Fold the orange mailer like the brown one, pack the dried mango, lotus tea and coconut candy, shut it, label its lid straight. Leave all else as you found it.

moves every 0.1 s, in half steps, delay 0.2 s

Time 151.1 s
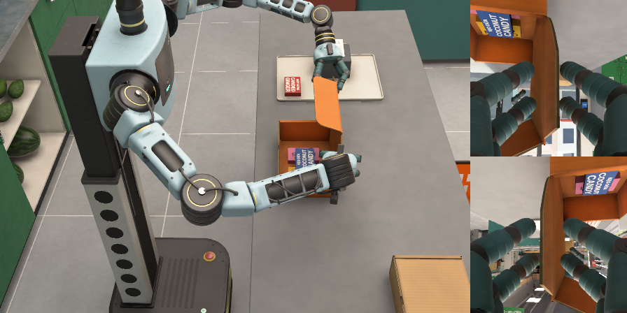C544 R554759511517562577403499523021t519482631i519520631m481518631r481483631e470724450 L559759591508562422599501511020t519517631i519481631m481481631r481518631e485713663

Rt500504500i500496500m500496500r500505500 Lt500495500i500504500m500504500r500495500
Rt500504500m500496500r500505500 Lt500495500i500504500m500504500r500495500
Rt500504500i500496500m500496500r500505500 Lt500494500i500504500m500504500r500495500
Rt500504500m500496500r500505500 Lt500500499i500504500m500504500r500495500
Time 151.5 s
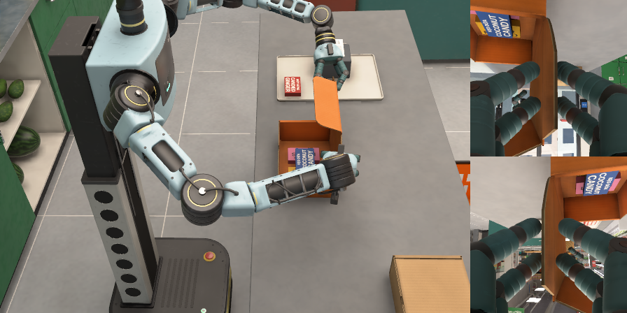C544 R554759511517562577403499523012t519487631i519516631m481514631r481488631e470724451 L559759591508562422599501511010t519511631i519485631m481485631r481512631e485713663

Rt500504500i500496500m500501500r500505500 Li500499500m500504500r500495500
Rt500504500 Lt500495498i500504498m500504498r500495498
Rt500499500i500496501m500502500 Lt500486495i500516493m500515493r500485492
Ri500496501 Lt500479490i500526486m500525485r500476484
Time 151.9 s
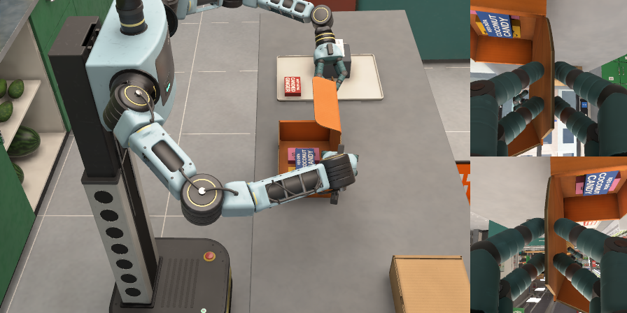C544 R554759511517562576403499523004t519491631i519512630m481512631r481494631e470724450 L559759591508562422599501511006t519510631i519488631m481489631r481507631e485713663

Ri500496500 Lt500480489i500526484m500529481r500474482
Rt500504498i500495497m500495498r500506497 Lm500529482r500476483
R494500501500504500500t500513494i500484491m500483492r500518490 L494498501500498500500
R482500503500522502500t500519490i500474483m500473485r500528481 L482498499500480502500m500528483r500476484e478486525
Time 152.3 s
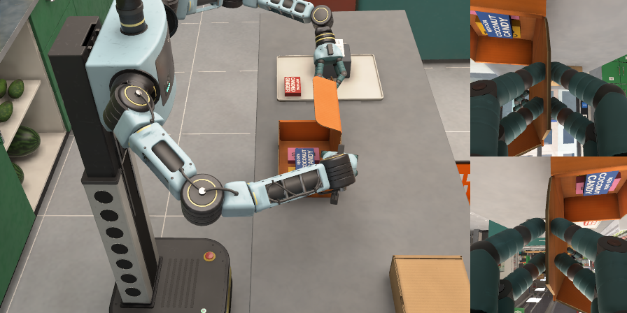C544 R554759511517562576403499523002t519490631i519509631m481513631r481494632e470724450 L559759590508562422599501511000t519505630i519492629m481490630r481503629e485713663

R469498506499542504500t500518490i500472482m500473484r500529480 L469498496501460504500e458476545
R461498512499556504500 L460496493501444506500
R462496513499562504500 L461496489501438506500
R469496518499562504500 L469496486503436506500
